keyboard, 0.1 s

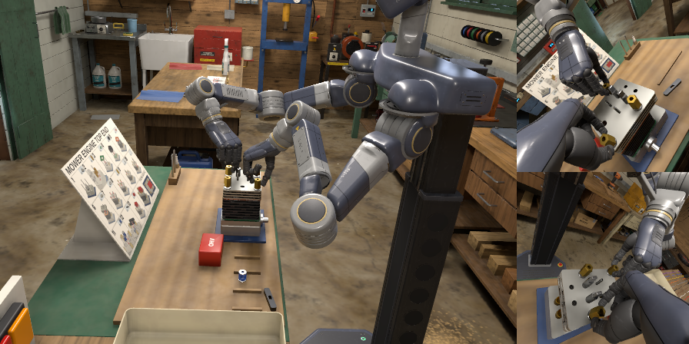R -58 524 1201, 0 100 0, 74 0 -67, 8, tips 16 30 125, 15 63 125, 6 44 74, -10 40 66, -21 39 59. L 28 525 1120, 0 100 1, 93 0 -36, 8, tips 15 -31 125, 15 -63 126, 7 -43 74, -10 -40 66, -21 -39 60. Base. Camera 722, 2 41 91, 100 -6 0

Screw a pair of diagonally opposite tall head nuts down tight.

R> e8 x8 thumb 1 7 -2 index 1 -7 -2 middle 0 0 -2 ring 0 0 -2 little 0 0 -1 L> e8 x8 thumb 0 -7 -3 index 1 6 -3 middle 0 0 -2 ring 0 0 -2 little 0 0 -2
